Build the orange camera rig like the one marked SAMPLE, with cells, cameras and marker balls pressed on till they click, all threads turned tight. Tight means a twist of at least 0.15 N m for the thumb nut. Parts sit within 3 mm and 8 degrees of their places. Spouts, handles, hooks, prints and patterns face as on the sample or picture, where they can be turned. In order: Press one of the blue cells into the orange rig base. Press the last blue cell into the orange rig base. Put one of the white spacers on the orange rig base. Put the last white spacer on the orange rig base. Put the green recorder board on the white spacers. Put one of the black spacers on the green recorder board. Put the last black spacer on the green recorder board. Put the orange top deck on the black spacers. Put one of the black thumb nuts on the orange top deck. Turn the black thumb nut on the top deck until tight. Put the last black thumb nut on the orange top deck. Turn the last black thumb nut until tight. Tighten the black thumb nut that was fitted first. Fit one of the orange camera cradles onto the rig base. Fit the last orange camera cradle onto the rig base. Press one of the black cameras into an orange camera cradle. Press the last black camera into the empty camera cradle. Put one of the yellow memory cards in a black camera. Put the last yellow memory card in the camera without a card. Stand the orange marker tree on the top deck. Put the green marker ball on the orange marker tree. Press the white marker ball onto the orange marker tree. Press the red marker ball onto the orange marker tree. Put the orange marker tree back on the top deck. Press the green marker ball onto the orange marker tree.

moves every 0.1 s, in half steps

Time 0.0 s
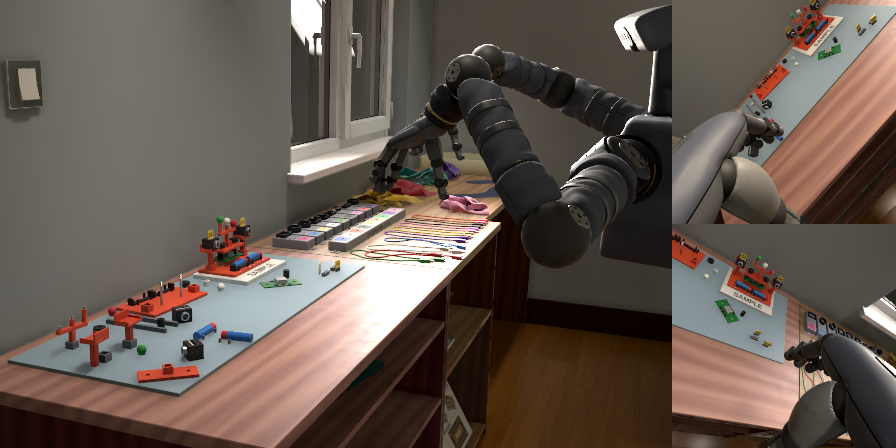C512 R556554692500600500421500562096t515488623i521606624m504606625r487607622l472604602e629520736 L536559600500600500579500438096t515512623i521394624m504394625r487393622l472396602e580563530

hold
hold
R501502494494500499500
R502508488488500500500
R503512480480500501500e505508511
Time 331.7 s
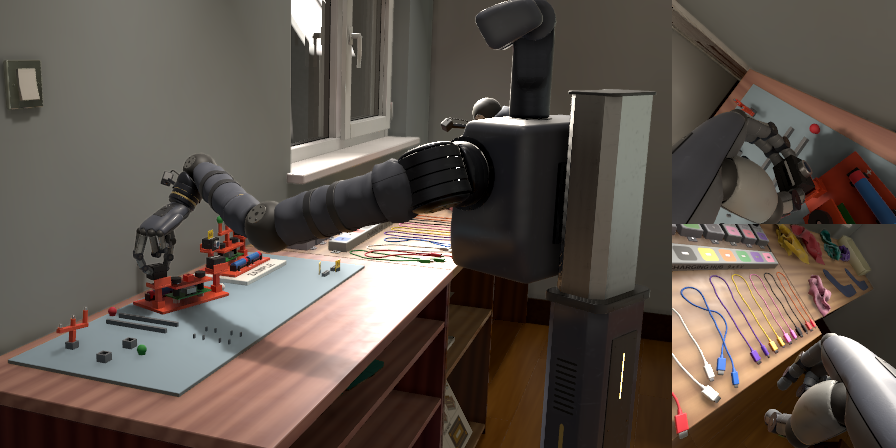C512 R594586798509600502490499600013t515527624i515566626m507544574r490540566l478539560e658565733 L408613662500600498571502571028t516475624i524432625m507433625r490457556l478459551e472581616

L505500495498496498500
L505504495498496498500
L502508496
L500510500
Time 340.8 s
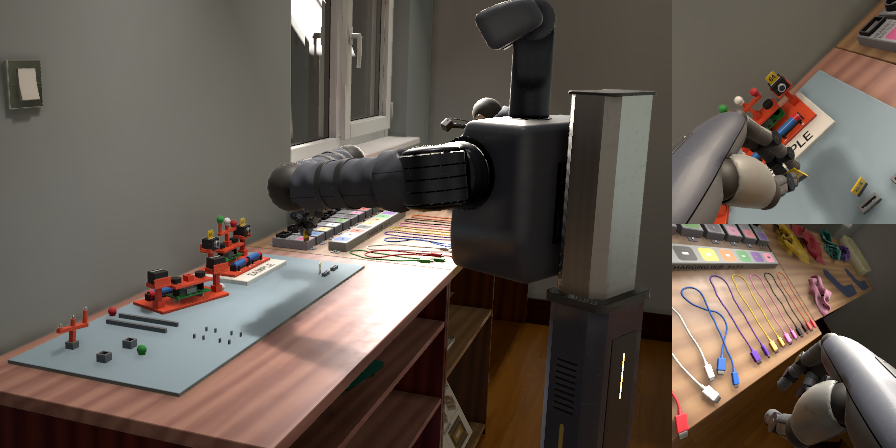C512 R594586798509600502490499600013t515527624i515566626m507544574r490540566l478539560e658565733 L484607730489599507583513445000t515458624i524447625m506447625r490458556l478458551e478565634

L394470418499510496500e429482394
L394482418498512498500e442492392
L392496415498512498500e452498389
L390504415498512498500e462498390
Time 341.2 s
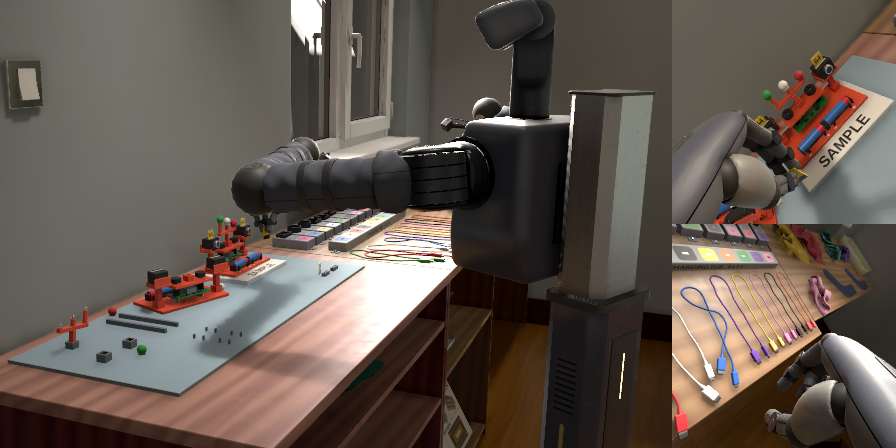C512 R594586798509600502490499600013t515527624i515566626m507544574r490540566l478539560e658565733 L458601710492599507577510437000t515458624i524447625m506447625r490458556l478458551e465563612

L396510418498510498500e473498400
L405514425500510498500e481500411
L425518442500508498500
L447518459500506498500
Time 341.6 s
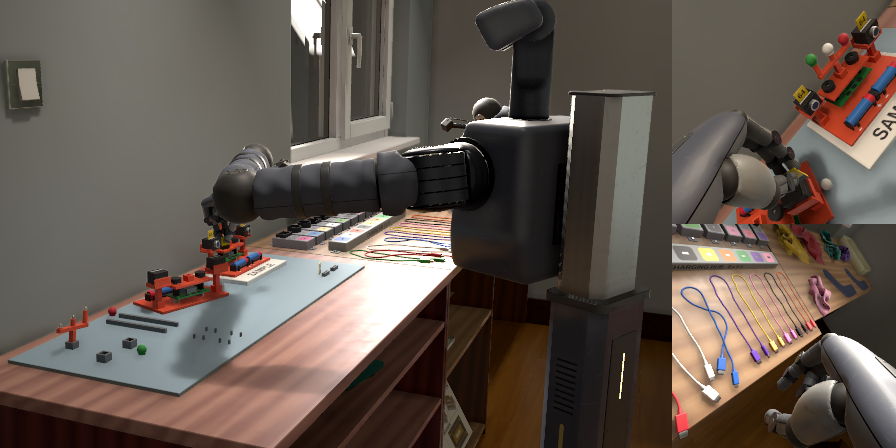C512 R594586798509600502490499600013t515527624i515566626m507544574r490540566l478539560e658565733 L440604696494600507573509432000t515458624i524447625m506447625r490458556l478458551e461563593

L474512481
L493504493
L500500500
hold
hold
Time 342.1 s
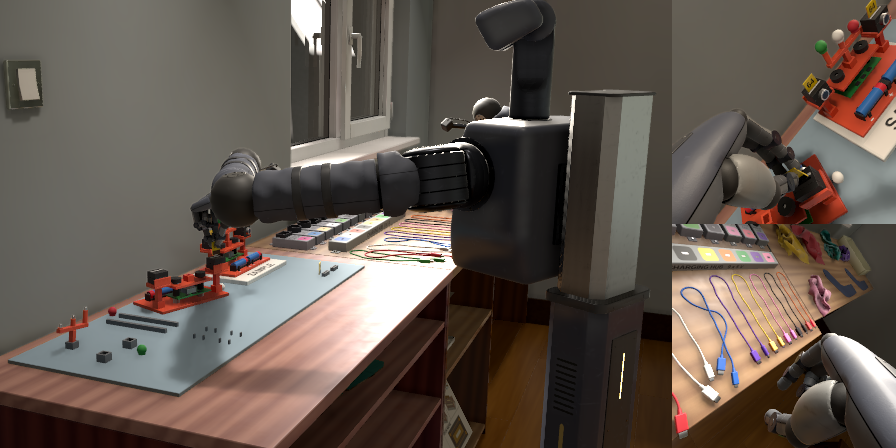C512 R594586798509600502490499600013t515527624i515566626m507544574r490540566l478539560e658565733 L435606692495600508572509431000t515458624i524447625m506447625r490458556l478458551e461563590

L500502500498494500500
L500504500498492500500
L502506500498494500500
L500508500
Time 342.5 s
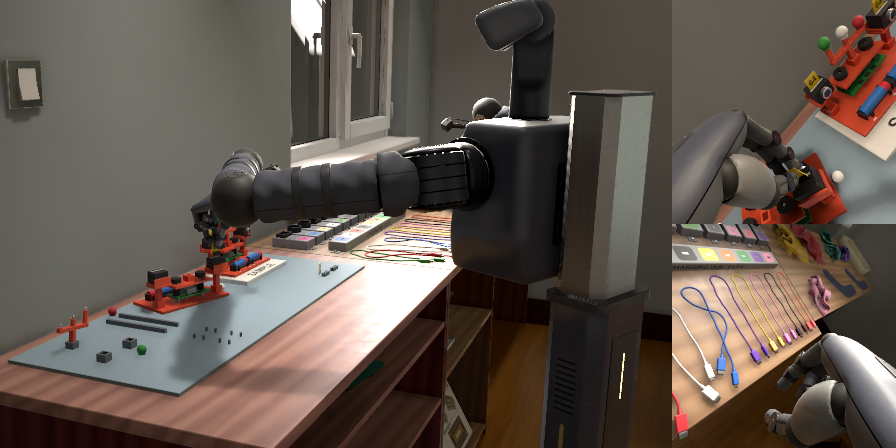C512 R594586798509600502490499600013t515527624i515566626m507544574r490540566l478539560e658565733 L435607692495600506574508434000t515458624i524447625m506447625r490458556l478458551e461564592

L500510500
L500510500
L502510500
L500508500
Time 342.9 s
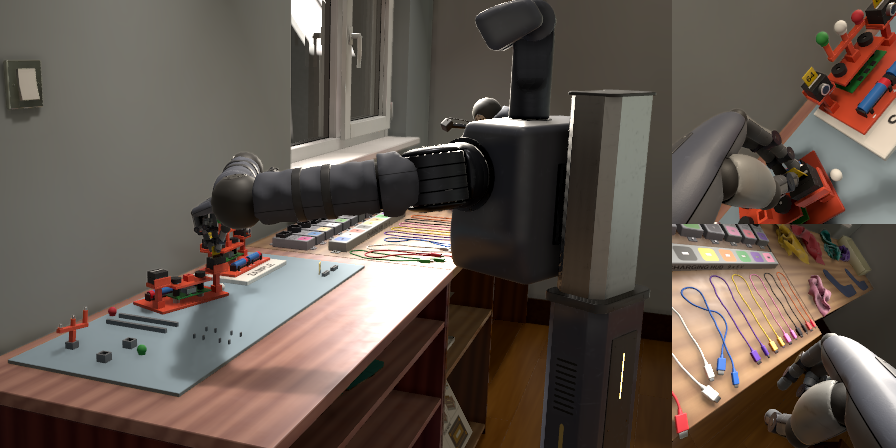C512 R594586798509600502490499600013t515527624i515566626m507544574r490540566l478539560e658565733 L435608692495600506575508434000t515458624i524447625m506447625r490458556l478458551e461564592

hold
L500502500
hold
hold
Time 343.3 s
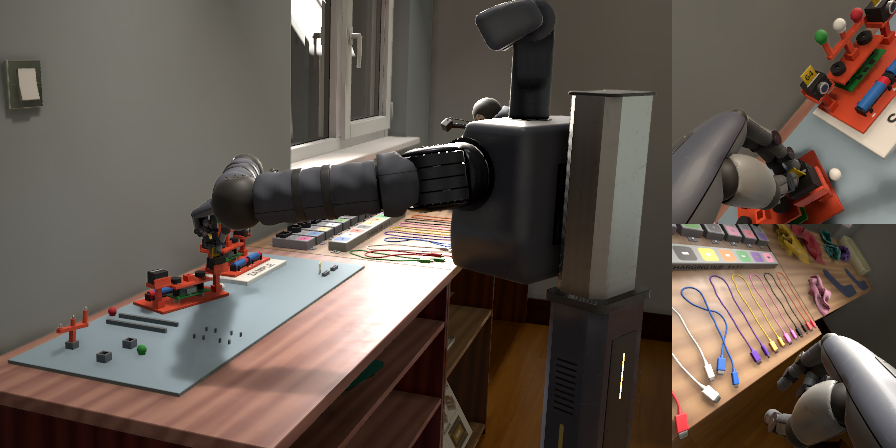C512 R594586798509600502490499600013t515527624i515566626m507544574r490540566l478539560e658565733 L435609692495600506575508434000t515458624i524447625m506447625r490458556l478458551e461565592

L500508500
L500516500
L500520498
L500522498
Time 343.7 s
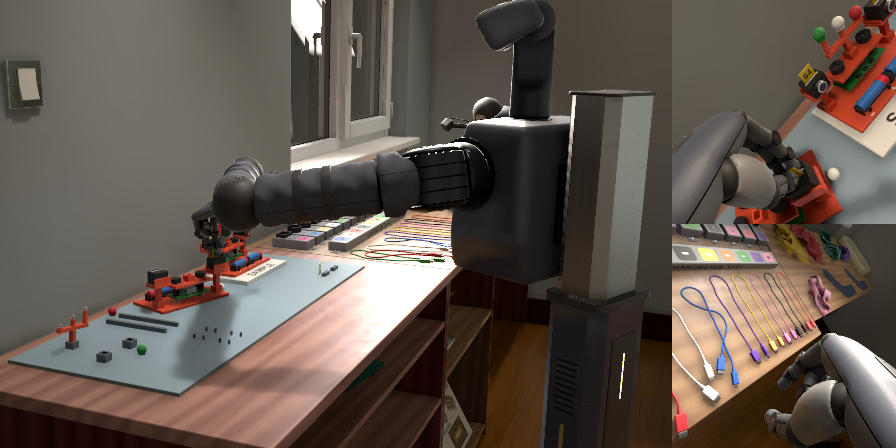C512 R594586797509600502490499600013t515527624i515566626m507544574r490540566l478539560e658565733 L435611692495600507574509434000t515458624i524447625m506447625r490458556l478458551e461565592

L500528498
L500534498
L498534498
L498534498
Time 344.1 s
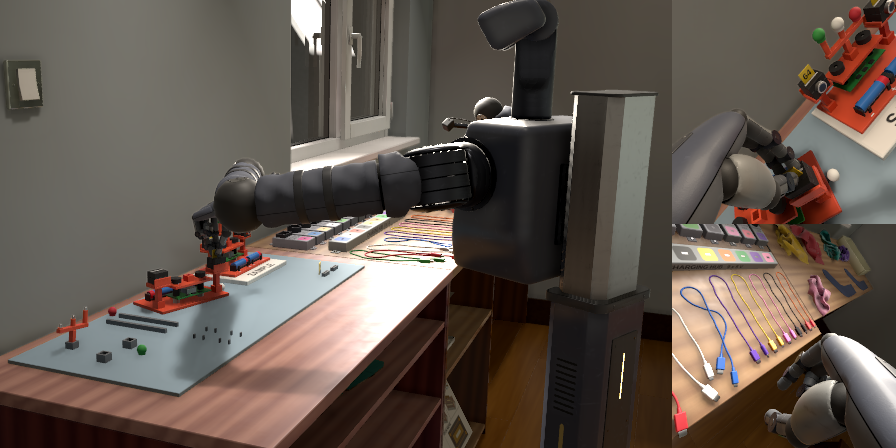C512 R595586797508600502490499600013t515527624i515566626m507544574r490540566l478539560e658565733 L435611692494600508574510434000t515458624i524447625m506447624r490458556l478458551e461566592

hold
hold
L500516498498500498500t501489496i499505498m499505498
L500502500500500500500t500499500i500501500m500501500
